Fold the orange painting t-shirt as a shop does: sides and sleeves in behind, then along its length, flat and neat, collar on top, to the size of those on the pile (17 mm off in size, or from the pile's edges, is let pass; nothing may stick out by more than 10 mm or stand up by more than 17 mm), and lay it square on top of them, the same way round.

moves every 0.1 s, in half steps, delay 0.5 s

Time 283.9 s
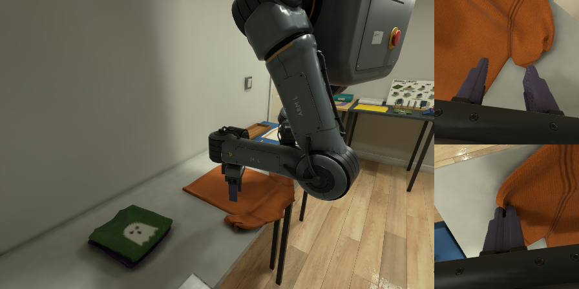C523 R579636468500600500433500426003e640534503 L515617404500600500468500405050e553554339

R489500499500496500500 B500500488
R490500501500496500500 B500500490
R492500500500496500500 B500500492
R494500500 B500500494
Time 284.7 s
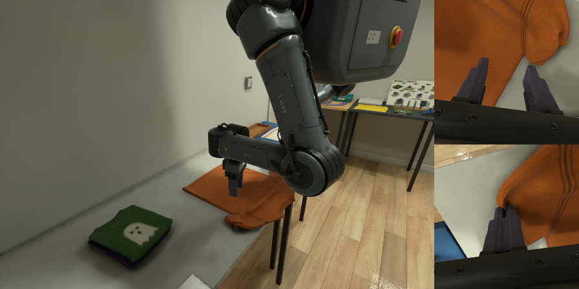C523 R579635468500600500433500426003e643536497 L516617410500600500459500409050e547554341

L497500524500502500500e507506520
L496500547500504500497e508512536
L494500559500504500500e498514540
L492500560500506500500e485516535
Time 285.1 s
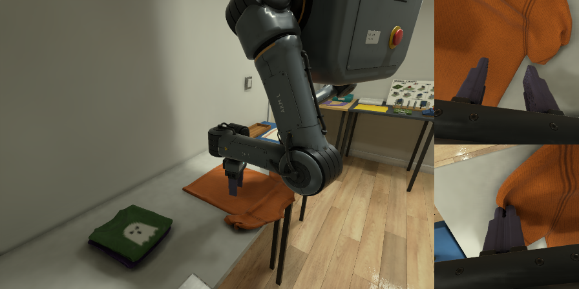C523 R579635468500600500433500426003e643536497 L516617411500600500458500409050e546554342

L492498563501506501500e475518533
L492498569501506501500e474520542
L492500575500506500500e476518557
L494500580500508500496e475516568
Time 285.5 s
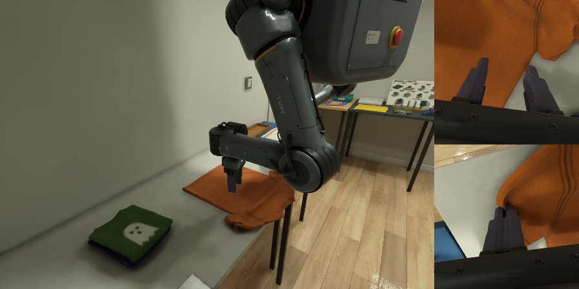C523 R579635468500600500433500426003e643536497 L515617418500600500456500410050e548555346

L494500583500508500500e470516572
L491500586501508501500e465512572
L492500587501508501500
L494500589501508499496
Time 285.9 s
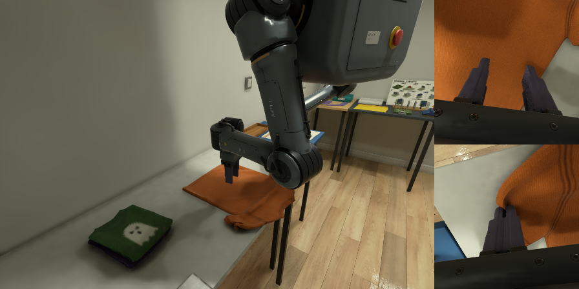C523 R579635468500600500433500426003e643536497 L513617433500600500452500412047e544559355

L495502588501510499500
L498502585500510500500
L498502579500508500500
L498500576501508501496
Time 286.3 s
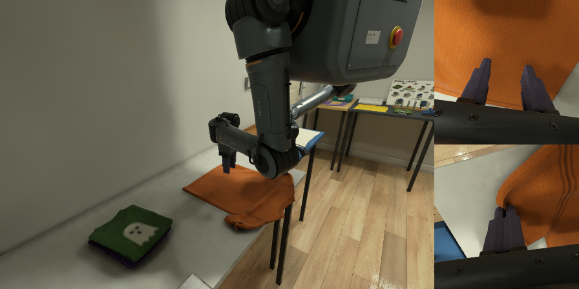C523 R579635468500600500433500426003e643536497 L512617452500600500447500415043e537562372

L497502569501508501500
L498504564501506499500
L502514557501504499500
L503526551501502499497
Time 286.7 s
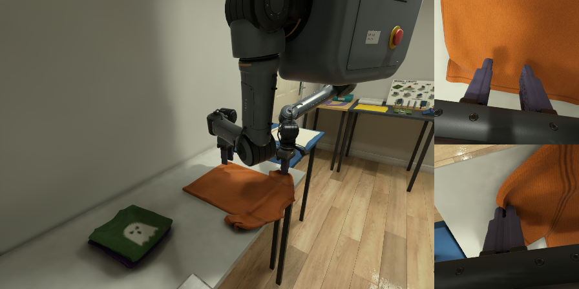C523 R579635468500600500433500426003e643536497 L511618471500600499441500419039e527562388

L502536544
L502540538
L502542533
L503538530
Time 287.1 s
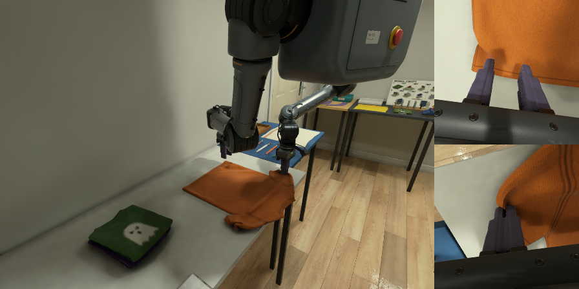C523 R579635468500600500433500426003e643536497 L510619486500600500437500423035e518559402

L502522517e487482525
L501506507e492492509
hold
hold
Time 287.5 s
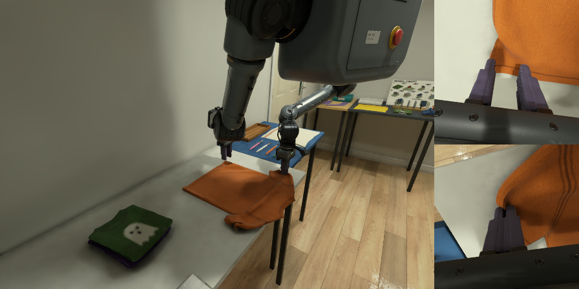C523 R579635468500600500433500426003e643536497 L511627496500600500436500423032e510554411

hold
hold
L501506499
L500510500
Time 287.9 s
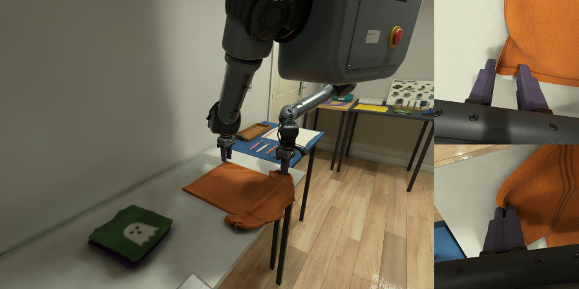C523 R579635468500600500433500426003e643536497 L511631499500600500436500423032e507550417

L500514500
L500518503
L501520501
L501518501
L500516500
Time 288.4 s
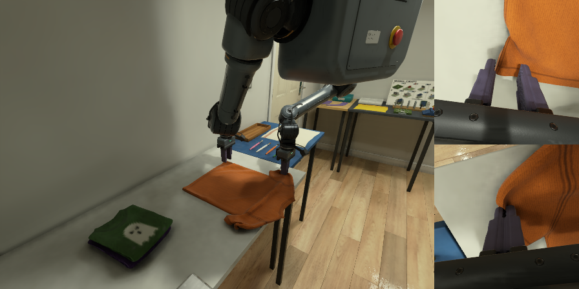C523 R579635468500600500433500426003e643536497 L511632499500600500436500423032e507551417

L499512501
hold
L500506497
L500506497500500500497
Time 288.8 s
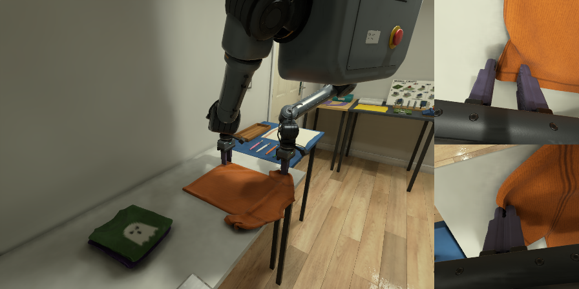C523 R579635468500600500433500426003e643536497 L511635499500600500436500423032e506550418

hold
hold
hold
hold
